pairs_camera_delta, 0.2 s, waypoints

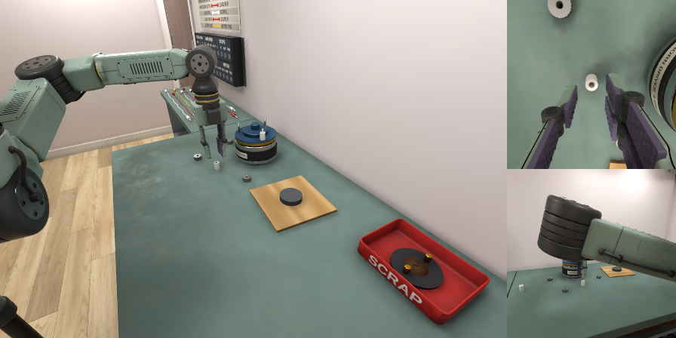R -116 -55 726, 4 84 54, 89 -28 37, 30. Base. Camera 403, -4 -84 -54

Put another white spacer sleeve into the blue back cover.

position x=+0 y=+3 z=+2 | base forward=+0 left=+0 turn_left=+0.0
